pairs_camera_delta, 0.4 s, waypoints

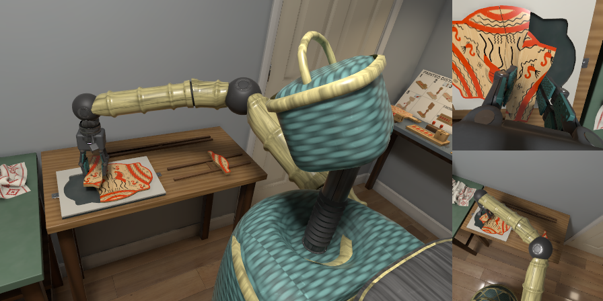R -456 61 1065, -12 84 53, -98 -1 -21, 49. Base. Camera 1516, 12 -84 -53

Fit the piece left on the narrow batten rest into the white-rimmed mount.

position x=-16 y=+41 z=-34 rotation rx=+1.8 ry=-14.0 rz=-9.0 grip=-5 | base forward=+0 left=+0 turn_left=+0.0
